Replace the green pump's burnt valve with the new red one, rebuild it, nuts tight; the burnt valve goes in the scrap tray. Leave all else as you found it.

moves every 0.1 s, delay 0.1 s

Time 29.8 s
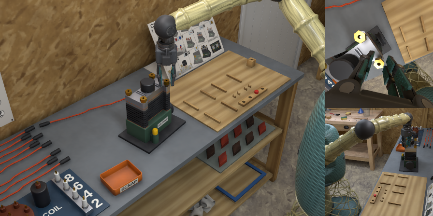C538 R497737600500600500600500492034e607660647

R500499500500554500500e503479482
R500499500500555500500
R500499499500556500500e502478477
R500499499501556500500
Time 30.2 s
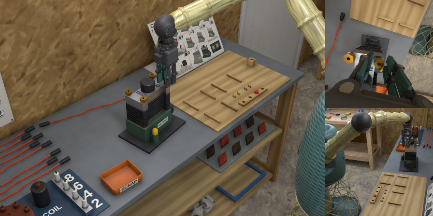C538 R497736600500600500561500421034e608650639

R500499500501555500500e502477473
R500499500500555501500
R500500500500556500500e500479469
R500499499500552500500
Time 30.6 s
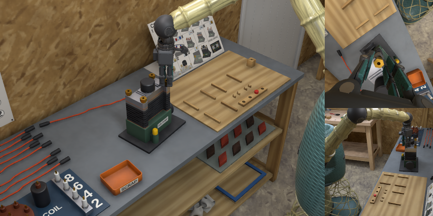C538 R497736600500600500481500402034e608640627

R499499499501547500500
R500499500500539500500e499488474
R500500500500528500466
R501500501500517500500
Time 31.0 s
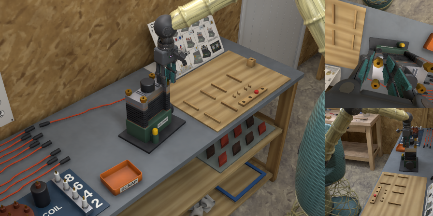C538 R497736600500600500421500439034e608633614

R500499500
hold
hold
R499499499500491500500
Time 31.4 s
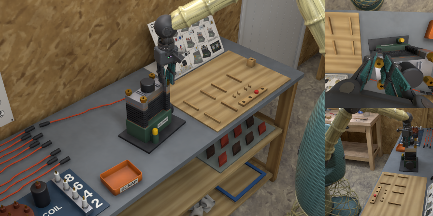C538 R497737600500600500413500451022e607632611

R500499499500478500500e501507518
R500499499500464500500
R500500500500453500500e502517533
R500500499500448500500
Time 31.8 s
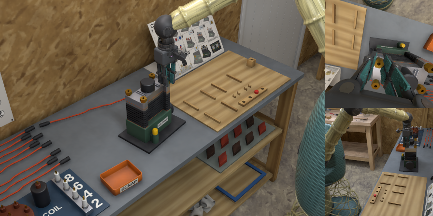C538 R497737600500600500431500427022e608634617

R500500499499447500500e500522534
R500500499499447500500
R500500499500446500500e499523530
R500500499500446500500
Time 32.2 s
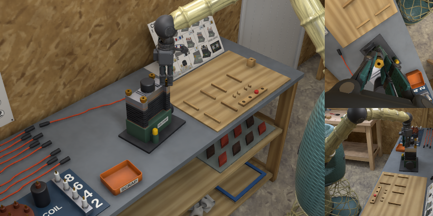C538 R497736600500600500504500400022e608643631

R500500500499447499500e497524526
R500500500499448499500
R500500500499448500500e497524522
R500500499499447500500
